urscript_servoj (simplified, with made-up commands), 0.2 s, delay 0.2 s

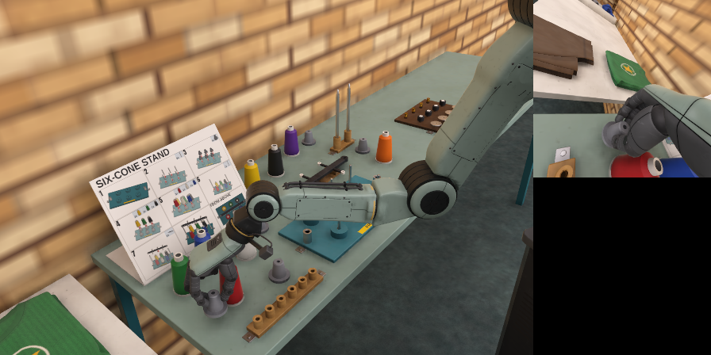R joints -70 20 77 5 -58 -8, 265 621 899, 1 3 -100, 22 98 3, 23, tips 19 35 149, 31 77 150, 8 78 150, -13 49 71. Torso joints 774. Base. Camera -505 753 1667, 80 -29 -52, -38 -92 -7
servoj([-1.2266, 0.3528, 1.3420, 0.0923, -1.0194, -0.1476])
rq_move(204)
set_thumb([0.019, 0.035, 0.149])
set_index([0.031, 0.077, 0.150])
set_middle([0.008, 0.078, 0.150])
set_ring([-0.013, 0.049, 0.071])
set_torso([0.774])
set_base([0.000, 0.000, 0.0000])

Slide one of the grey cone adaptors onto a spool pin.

servoj([-1.1985, 0.1311, 1.7285, 0.1066, -1.1912, -0.1630])
rq_move(237)
set_thumb([0.021, 0.047, 0.145])
set_index([0.030, 0.071, 0.148])
set_middle([0.008, 0.071, 0.148])
set_ring([-0.013, 0.050, 0.068])
